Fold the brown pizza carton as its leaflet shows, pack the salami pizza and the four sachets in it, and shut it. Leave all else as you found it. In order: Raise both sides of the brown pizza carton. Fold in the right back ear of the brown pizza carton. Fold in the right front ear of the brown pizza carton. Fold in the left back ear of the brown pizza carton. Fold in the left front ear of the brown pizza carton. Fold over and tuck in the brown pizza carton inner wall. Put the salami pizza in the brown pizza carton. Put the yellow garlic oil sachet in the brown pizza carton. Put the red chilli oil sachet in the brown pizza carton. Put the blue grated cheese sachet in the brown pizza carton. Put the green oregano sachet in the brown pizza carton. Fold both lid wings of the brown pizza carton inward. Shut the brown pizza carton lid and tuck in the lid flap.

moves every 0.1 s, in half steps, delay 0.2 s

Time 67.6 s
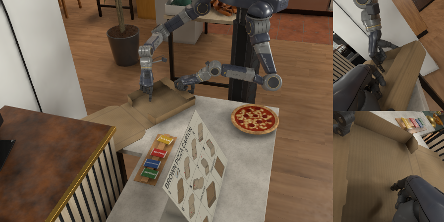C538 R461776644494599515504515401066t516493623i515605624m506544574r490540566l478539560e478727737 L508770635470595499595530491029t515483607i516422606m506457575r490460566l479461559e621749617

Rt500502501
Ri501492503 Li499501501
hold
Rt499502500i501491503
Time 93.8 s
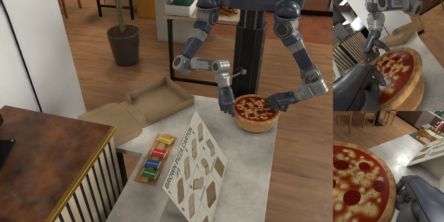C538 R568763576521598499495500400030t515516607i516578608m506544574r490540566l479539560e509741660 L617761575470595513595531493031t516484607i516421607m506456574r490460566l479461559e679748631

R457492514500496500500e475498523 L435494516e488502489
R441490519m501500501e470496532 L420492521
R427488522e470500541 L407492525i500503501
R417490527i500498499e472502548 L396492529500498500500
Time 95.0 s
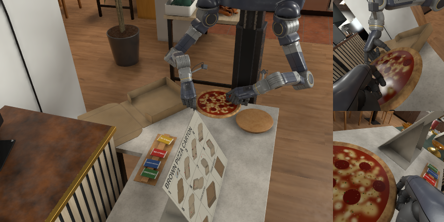C538 R517761590521598499498499400029t517516607i516577607m506543574r490540566l479539560e496742689 L567758589470594512595531495030t515485607i516422608m506456574r490460566l479461559e663750618

R421496541 L400498546
R422496542500496500500i500499500e485488533 L402498548499498499500
R424498546e487486532 L404498550t499495496
R424496546t504498500e488486527 L403498551
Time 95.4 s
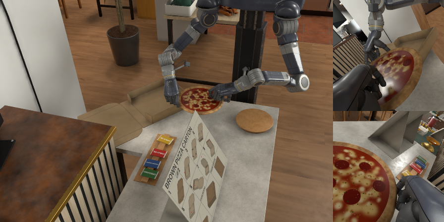C538 R497761598521598500499500400029t516517607i516577607m506544574r490540566l479539560e493740696 L546758598469594512595531496030t516485607i516422607m506456574r490460566l479461559e652748611

R425496548500496500500t504498499m499500501e487486523 L405498551500496500500
R427496549e486484520 L407498552
R427496549500496503500e486482517 L407498552i500502501
R428496550e485480516 L405498554t498495496
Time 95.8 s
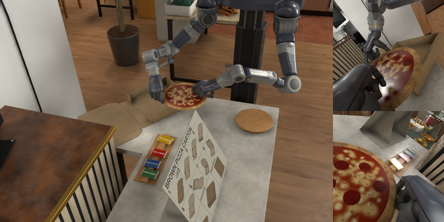C538 R477761608522598500500500400029t516516607i516577608m506544574r490540566l479539560e491737702 L526758609469594512595532497030t516484607i516423607m506456574r490460566l479461559e637745605

R428496553500496500500 L408498557500496497500
R431498553500494500500 L411498556t498494496
R439514547i501500499 L419514551
R452532540500496503500i500500499m501499501 L432534543500498500500e437482515
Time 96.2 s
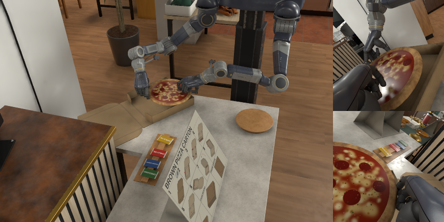C538 R458761619522598500501499400029t516516607i516577608m505544574r490540566l479539560e487732705 L507759621470595512595531498030t516484607i516422607m506456574r490460566l479461559e620740604

R479548522500496511500t503498499 L458550524t498494495
R504556507501496520500 L483556506
R517552499501498528500e532534522 L497554500
R520540499500498535500m500500501 L497548500
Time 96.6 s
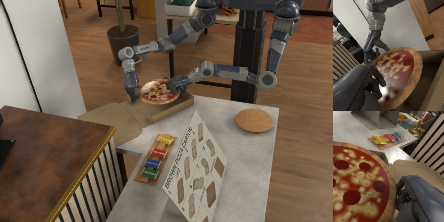C538 R447770626517599500502500400029t517516607i516577607m506543574r490540566l479539560e489734706 L496767628469594512595531499030t516484607i516422607m506456574r490460566l479461559e614740608

R518526498498496540500 L494538500i500502502
R518516498498496537500i500499500 L493526499
R520506497499496524500t503499499 L494512497
Lt497495495i499502502
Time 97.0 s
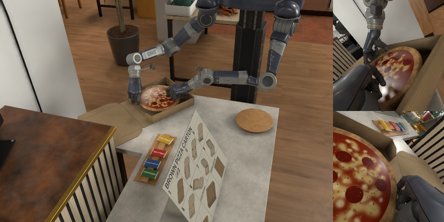C538 R446779626491600500502500400030t516515607i516579607m506543574r490540566l479539560e496741711 L496777628468594512595532499030t516484607i516422607m506456574r490460566l479461559e615743610

Rt503499499i501498500
hold
L496498499
R514496497t503500499i501497500m500501500 L500498497t498496495
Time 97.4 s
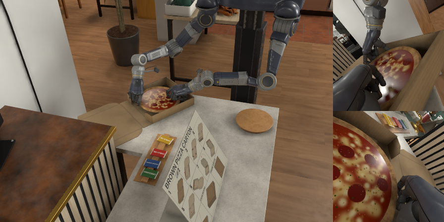C538 R445779626485599500502500400031t516515607i516579608m506543575r490540566l479539560e497742712 L496778628468594512595532499030t516484607i516422607m506456574r490460566l479461559e615743611

R508496497500496503500 L504498498
R503496497t502500499 L507498498i500503502
R499496499499498504500i501497499 L511498500t498497496i500504502
R496494499 L511498500
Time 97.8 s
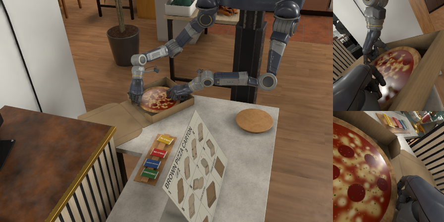C538 R445780626484599500503500400031t517515607i516579608m506544575r490540566l479539560e497741712 L497778628468594512595533499029t516482607i516420608m506456574r490460566l479461559e616744611

R497490500 L510492501t499501498i500501500
R499466501500500497500t500500499 L506464500t500503499i500500499
R501442501500500494500t499500499i499501500 L504438498t500505499i500498498
R506434503500502494500t498500500i499502500 L513430495499498499500t501505501e495482479
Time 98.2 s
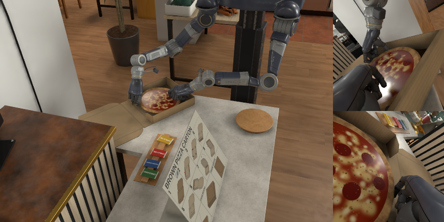C538 R444778626483599499504500400029t518516607i517576607m506544575r490540566l479539560e496740711 L499777628469595512595531499023t514478604i516424609m506456574r490460566l479461559e617743610

R511440502500504494500 L524434492499494499500t502505501e505486480
R519448507498506496500 L546446480498490496500t502504501
R526458511498510496500e500496514 L570458470498486493500t501502501
R533468515496514496500e510504518 L594468459498482493500
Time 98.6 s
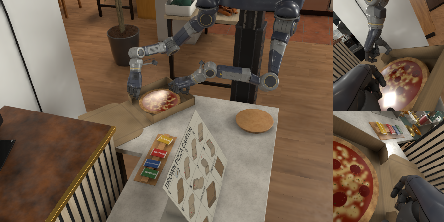C538 R445765626488599499501499400029t516516607i516578607m506544575r490540566l479539560e493737712 L502763626470595510595530502028t516483606i516422607m506456574r490460566l479461559e619741607

R537474516496516496500 L609476454497480492500
R540476516496518496500 L616480450498478490500
R540478516496518496500 L617482451498478490500
R539478514496518496500 L616482450497478489500e569520526
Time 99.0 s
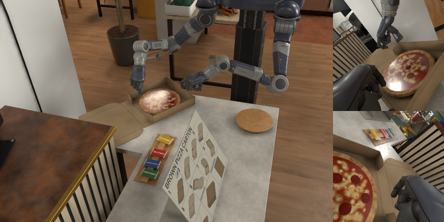C538 R453759629490599497490496401029t516516607i516578607m506544575r490540566l479539560e497739716 L523756617474596504596525515030t516484607i516422607m506456574r490460566l479461559e634747609

R539478514497518497500 L616482450497478489500e563516526
R539478517497518497500 L616482450497478489500e559514531
R540478516496516496500 L616482450498478487500e552514532
R540476516496516496500 L616482450498478487500e546510533
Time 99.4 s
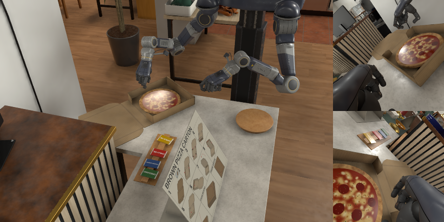C538 R461754632492600495476493403029t516516607i516578607m506544575r490540566l479539560e503744719 L548752605480598498593520531030t516484607i516422607m506456574r490460566l479461559e649752617

R540478516496518496500 L617484448497478489500e543508533
R540478516496518496500 L617482448497478489500e541504530
R540478516496518496500 L616482450498478490500e536500523
R540478516496516496500 L616482450498478490500
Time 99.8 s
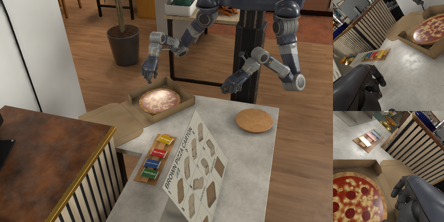C538 R469750635494600492463491407029t516516607i516578607m506544575r490540566l479539560e508747719 L574748594488599494587514547030t516484607i516422607m506456574r490460566l479461559e658754625

R534480516497516497500 L609484454498480490500
R522486509499510499500 L568490471498488493500
L524496489
R501500501 L501500499500500497500
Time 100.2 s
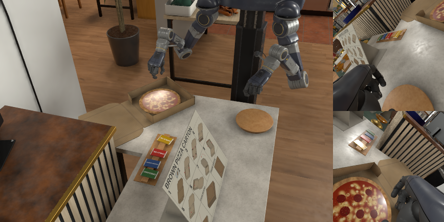C538 R477745638495599490452489413029t516516607i516578607m506544575r490540566l479539560e512750719 L597745584495599491580510560030t516484607i516422607m506456574r490460566l479461559e664754629

hold
hold
B498505498
B495515494
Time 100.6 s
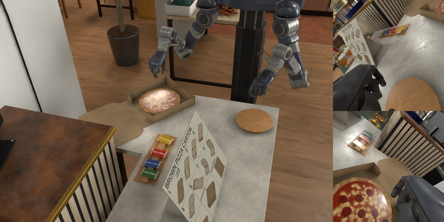C538 R477745639495599490452489413029t516516607i516578607m506544575r490540566l479539560e512750719 L598745583496600491580508560030t516484607i516422607m506456574r490460566l479461559e664754629

R504496501500500500500 B492526489
L511498500 B490536485
B487545481
B485552478
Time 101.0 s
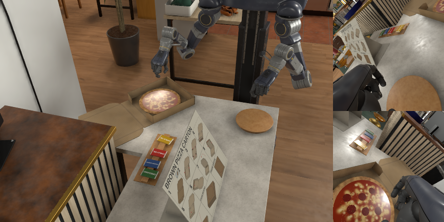C538 R484745641496599490450489414029t516516607i516578607m506544575r490540566l479539560e523750720 L603745582496600491581508558030t516484607i516422607m506456574r490460566l479461559e673754625

B483557476
L501500501 B483561475
B482563474
B482564473
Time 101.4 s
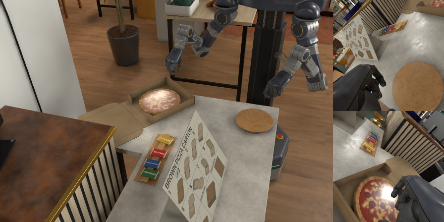C538 R505745645495599490444489418029t516516607i516578607m506544575r490540566l479539560e551750721 L620744578496600491585508552030t516484607i516422607m506456574r490460566l479461559e693754616

B482562474
B484558476
B485552478
B487544481
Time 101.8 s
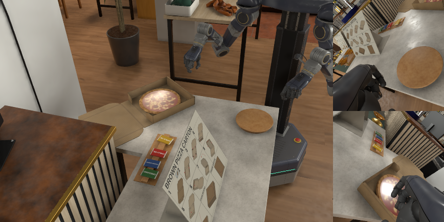C538 R530745647494599491438489423029t516516607i516578607m506544575r490540566l479539560e581750721 L640745572495600492589509545030t516484607i516422607m506456574r490460566l479461559e715754604

B489536485
B492527489
B495516493
B499507497
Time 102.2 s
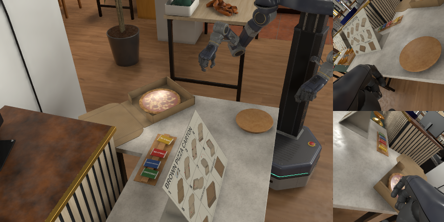C538 R546745648493599491434489426029t516516607i516578607m506544575r490540566l479539560e599750719 L652745567494600492591509541030t516484607i516422607m506456574r490460566l479461559e727754596

B503505498
B507511495
B511519491
B515527488
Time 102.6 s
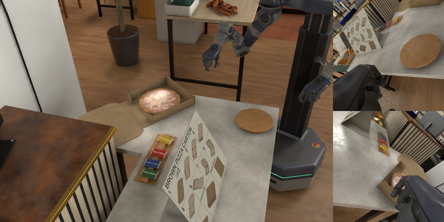C538 R548745648494599491433489427029t516516607i516578607m506544575r490540566l479539560e602750717 L653744566494600492592508539030t516484607i516422607m506456574r490460566l479461559e729754592

B519534486
B523540483
B526545479
B529550477
